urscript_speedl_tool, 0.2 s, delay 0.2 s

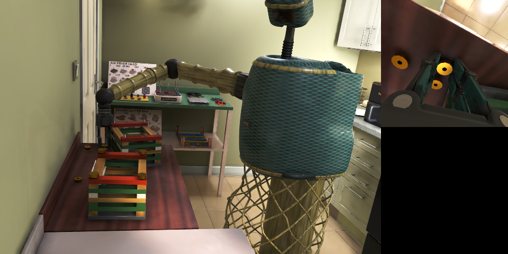R -382 600 1601, 6 98 -18, 95 0 31, 28. Base. Camera 626, 2 29 96, 100 -9 0

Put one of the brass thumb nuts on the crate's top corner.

speedl(in_tool([-0.001, -0.001, 0.002, 0.00, 0.00, 0.00]), a=5)
rq_move(255)
set_base([0.000, 0.000, 0.00])
